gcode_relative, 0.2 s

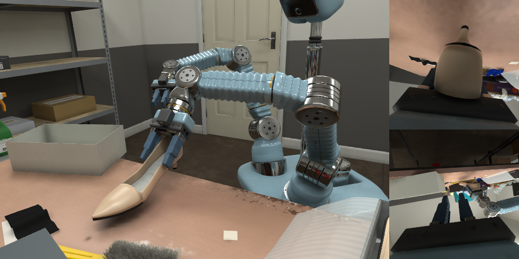R 542 -72 128, 37 84 -39, -92 40 -1, 24. L 594 325 86, 52 51 -68, -70 71 0, 57. Camera 633 965 370, -19 -93 -32, -97 22 -5

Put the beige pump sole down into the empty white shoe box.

T1 G91 G1 X0.0 Y0.1 Z0.0
T2 G91 G1 X1.9 Y-3.4 Z2.5 A-0.2 B0.3 C-0.5 S46.9
